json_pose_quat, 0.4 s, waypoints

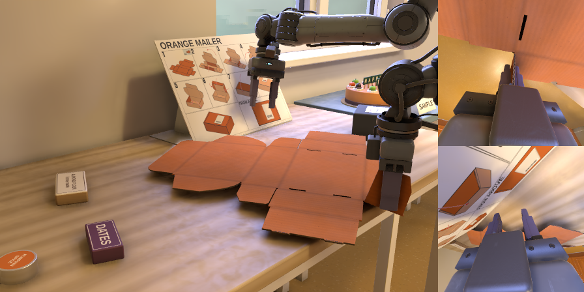R 508 -257 868, 4 26 -96, -91 -38 -14, 45. L 212 199 803, 0 -1 -100, -8 -100 1, 7. Base. Camera 326 965 1133, 23 -92 -30, -97 -24 0
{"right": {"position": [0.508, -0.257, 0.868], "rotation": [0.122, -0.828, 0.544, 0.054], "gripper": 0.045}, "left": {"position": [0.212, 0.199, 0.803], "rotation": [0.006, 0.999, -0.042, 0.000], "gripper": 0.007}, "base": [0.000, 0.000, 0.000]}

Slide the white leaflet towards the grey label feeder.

{"right": {"position": [0.471, -0.316, 0.867], "rotation": [0.183, -0.685, 0.697, 0.107]}, "left": {"position": [0.213, 0.199, 0.802], "rotation": [0.006, 0.999, -0.045, 0.003], "gripper": 0.000}}
